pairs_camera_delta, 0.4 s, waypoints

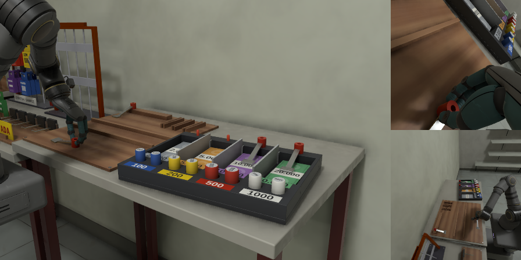R -326 23 970, -11 93 35, 84 28 -47, 15, tips 14 28 105, 19 55 106, 3 56 106. Base. Camera 324, -1 -96 -29

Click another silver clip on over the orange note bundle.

grip=-15 thumb thumb_x=-2 thumb_y=+13 thumb_z=-3 index index_x=+0 index_y=-4 index_z=+0 middle middle_x=+0 middle_y=-5 middle_z=-1 | base forward=+0 left=+0 turn_left=+0.0
